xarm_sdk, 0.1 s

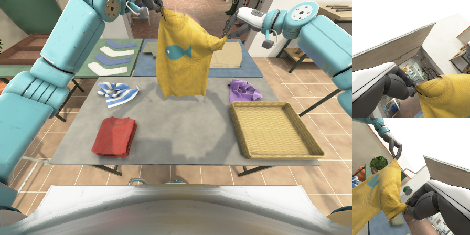R 678 -206 1216, 47 43 -77, 49 60 64, 0, tips 15 38 125, 22 48 125, 5 48 125. L 674 62 1301, 60 -39 -70, -67 23 -71, 0, tips 14 -47 123, 23 -50 126, 4 -44 124. Base. Head 0 56. Camera 114 0 1432, 56 0 -83, 0 -100 0
right.set_servo_cartesian([678.0, -206.3, 1216.3, 140.3, 4.0, 137.3])
right.set_gripper_position(0)
right.move_thumb(15.0, 38.4, 124.5)
right.move_index(22.0, 48.5, 125.1)
right.move_middle(4.7, 47.7, 125.3)
left.set_servo_cartesian([673.8, 62.4, 1301.3, -134.5, -6.9, -116.4])
left.set_gripper_position(0)
left.move_thumb(13.8, -47.4, 122.6)
left.move_index(22.7, -50.4, 125.8)
left.move_middle(4.3, -44.4, 124.1)
base.move(0.0, 0.0, 0.0)
head.move(0.1, 56.1)

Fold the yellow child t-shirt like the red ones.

right.set_servo_cartesian([677.8, -206.3, 1216.4, 140.3, 4.0, 137.3])
right.move_thumb(20.0, 76.5, 104.0)
right.move_index(17.0, 22.3, 110.5)
right.move_middle(5.1, 35.3, 117.8)
left.set_servo_cartesian([673.6, 62.5, 1301.5, -134.5, -6.9, -116.4])
left.move_thumb(19.8, -79.0, 103.1)
left.move_index(17.6, -22.6, 111.0)
left.move_middle(5.3, -33.8, 117.4)
head.move(0.2, 56.0)
